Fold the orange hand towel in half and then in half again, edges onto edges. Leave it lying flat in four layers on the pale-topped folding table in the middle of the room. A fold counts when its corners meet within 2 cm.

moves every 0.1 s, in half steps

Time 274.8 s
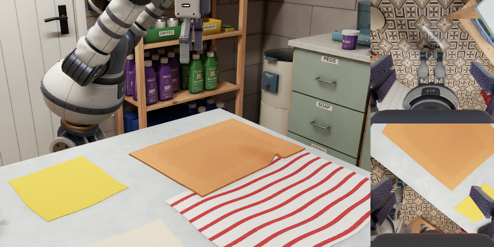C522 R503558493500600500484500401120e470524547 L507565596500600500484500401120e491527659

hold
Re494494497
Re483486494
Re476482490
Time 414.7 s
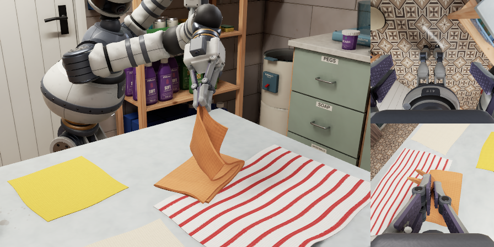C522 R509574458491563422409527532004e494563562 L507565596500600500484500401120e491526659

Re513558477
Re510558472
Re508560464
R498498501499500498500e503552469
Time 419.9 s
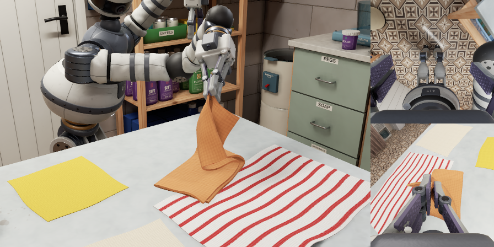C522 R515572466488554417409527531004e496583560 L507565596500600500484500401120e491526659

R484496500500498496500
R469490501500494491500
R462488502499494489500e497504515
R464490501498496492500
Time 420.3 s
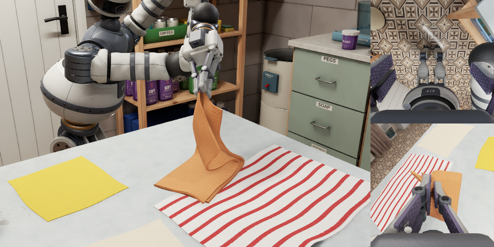C522 R509570466494554416409532528004e496583563 L507565596500600500484500401120e491526659

R465494494500496491500
R466498491500494491500
R472500486500494491500
R480506481502496492500
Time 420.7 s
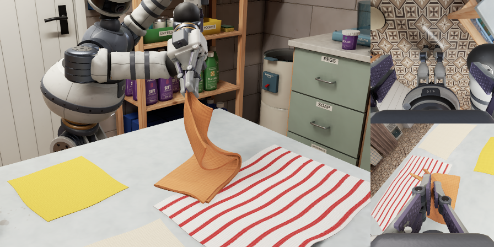C522 R502569465501554416411538523004e496582565 L507565596500600500484500401120e491526659

R485508476502498492500
R485508476501498493500e503500480
R485508476502496495500
R487508477502496495500
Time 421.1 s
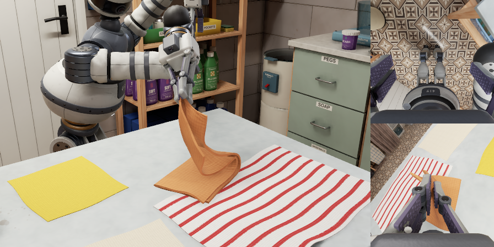C522 R499571459506555417412543522004e496581561 L507565596500600500484500401120e491526659

R492504486
hold
hold
hold
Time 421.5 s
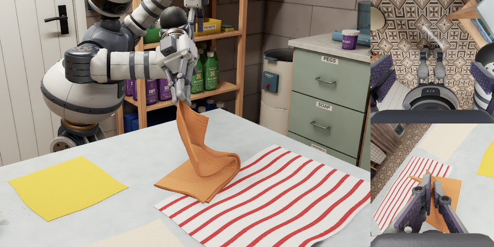C522 R498572458507555417413544522004e496580560 L507565596500600500484500401120e491526659

hold
R500500500
hold
hold
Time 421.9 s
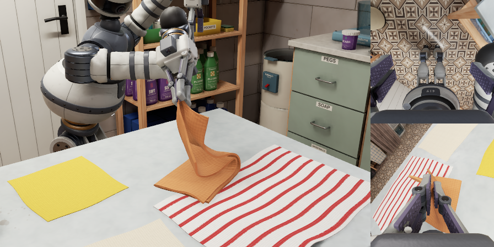C522 R498572458507555417413544522004e496580560 L507565596500600500484500401120e491526659

hold
hold
hold
hold
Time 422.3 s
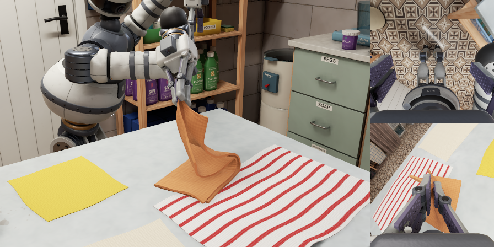C522 R498572458507555417413544522004e496580560 L507565596500600500484500401120e491526659

R514492504499502503500
R527484508498504508500
R533480509498506513500
R533482507500506512500
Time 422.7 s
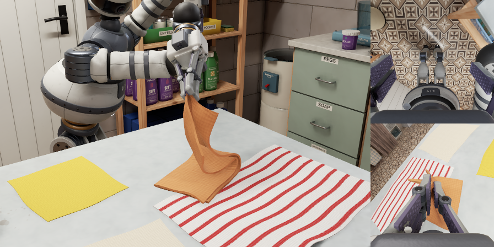C522 R503569459500555416411538525004e496580560 L507565596500600500484500401120e491526659

R533486507500506512500
R532490508500506512500e501498486
R530492509501506511500e500498484
R529496507501506511500
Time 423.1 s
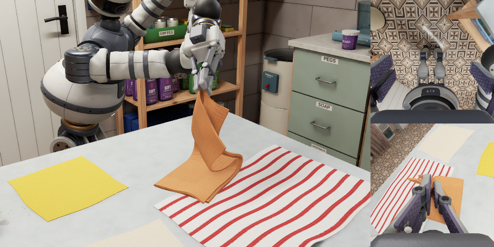C522 R510566461491555417409530530004e496579557 L507565596500600500484500401120e491526659

R528496505501504511500
R525496504503504510500
R515496503
R505500502501500502500
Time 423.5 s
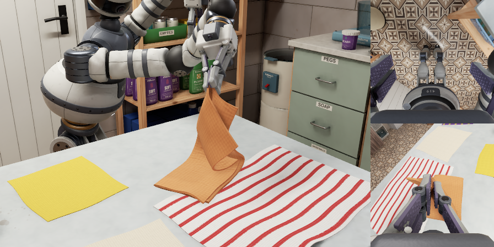C522 R514566462486556418409525533004e496576554 L507565596500600500484500401120e491526659

hold
hold
hold
hold
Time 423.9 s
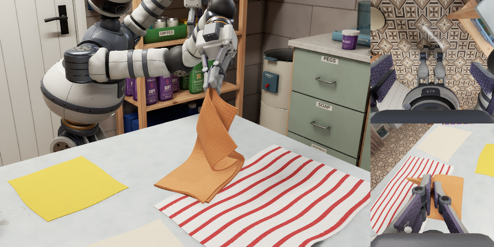C522 R515566462486556418409524532004e496576554 L507565596500600500484500401120e491526659

hold
hold
hold
hold
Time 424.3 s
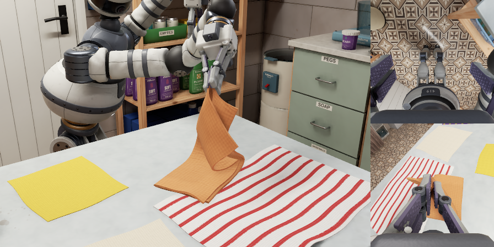C522 R515566462486556418409524532004e496576554 L507565596500600500484500401120e491526659

hold
hold
hold
hold
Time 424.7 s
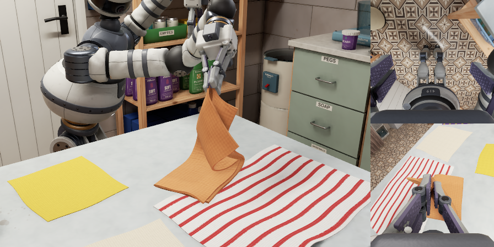C522 R514566462486556418409524532004e496576554 L507565596500600500484500401120e491526659

hold
hold
hold
R497500499504488503500
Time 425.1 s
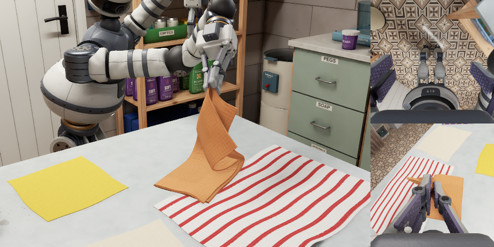C522 R515566462487556418408524531004e496576554 L507565596500600500484500401120e491526659

R493500499508474502500
R490500499507468501500e499490519
R490500499506468499500e499492514
R490502499504468500500
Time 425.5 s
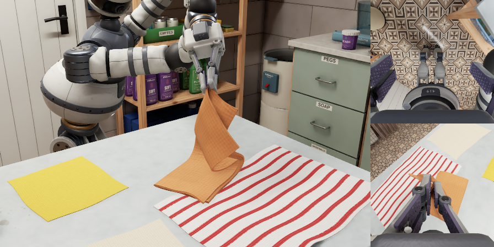C522 R513566461506560420403523510003e496574558 L507565596500600500484500401120e491526659

R491502500503468501500
R490502499500468500500
R492504498500466500500
R492504498499466498500e498488501
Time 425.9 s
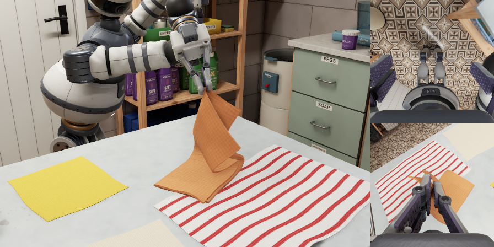C522 R511567461525560424404523486003e496571560 L507565596500600500484500401120e491526659

R490502499496468497500
R490504499494468497500
R490504499492468498500
R490504499489468497500e500494488
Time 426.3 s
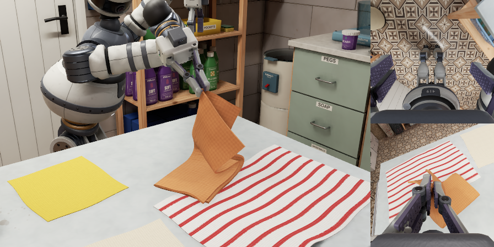C522 R508568461544556430410524463003e496568559 L507565596500600500484500401120e491526659

R492504498488470495500e501498481
R492504498486472496500
R492502498486474496500
R495502498492484498500
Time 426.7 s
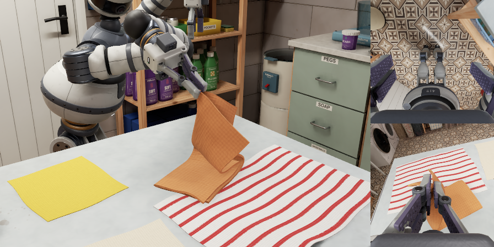C522 R507568460559547435420522444003e496568556 L507565596500600500484500401120e491526659

R499500498497494499500
hold
hold
hold
